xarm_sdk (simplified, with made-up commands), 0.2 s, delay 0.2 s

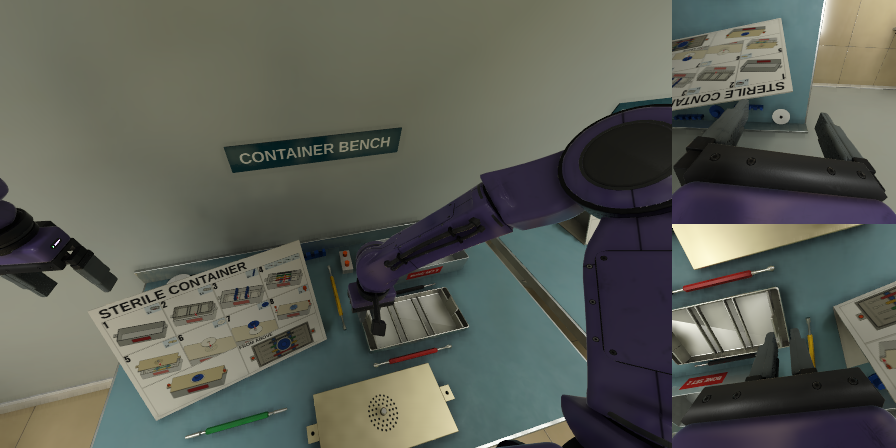R 394 -109 938, 0 0 -100, -12 99 0, 20. L 401 429 1147, 0 0 -100, 0 100 0, 94. Base. Camera 131 -7 1537, 69 -6 -72, -9 -100 0
right.set_servo_cartesian([393.6, -108.6, 937.8, 180.0, -0.1, -173.4])
right.set_gripper_position(184)
left.set_servo_cartesian([400.5, 429.1, 1147.4, 180.0, 0.0, 180.0])
left.set_gripper_position(850)
base.move(0.0, 0.0, 0.0)

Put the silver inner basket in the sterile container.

right.set_servo_cartesian([398.5, -126.3, 909.4, 180.0, 0.2, -172.2])
left.set_servo_cartesian([400.5, 429.3, 1147.3, 180.0, 0.0, 180.0])
base.move(-0.1, 0.0, 0.0)
